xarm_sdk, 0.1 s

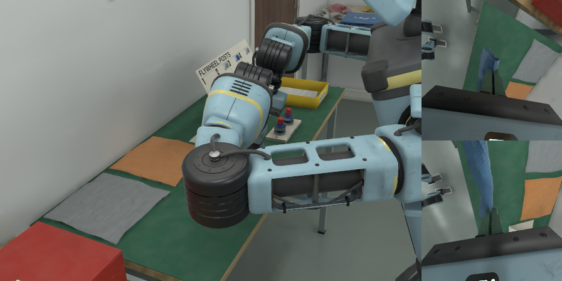R 434 -94 214, 25 -1 -97, 97 1 25, 2. L 438 92 213, 25 0 -97, 97 1 25, 2. Base. Camera 157 902 721, 33 -83 -46, -94 -35 -4
right.set_servo_cartesian([433.9, -94.1, 213.6, 165.4, 0.8, 90.7])
right.set_gripper_position(18)
left.set_servo_cartesian([437.8, 92.0, 213.5, 165.3, 0.1, 90.4])
left.set_gripper_position(16)
base.move(0.0, 0.0, 0.0)

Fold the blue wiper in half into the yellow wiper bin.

right.set_servo_cartesian([433.6, -94.4, 213.7, 165.3, 0.8, 90.7])
right.set_gripper_position(24)
left.set_servo_cartesian([437.6, 91.8, 213.6, 165.3, 0.0, 90.4])
left.set_gripper_position(23)
base.move(-9.9, -22.4, 1.0)
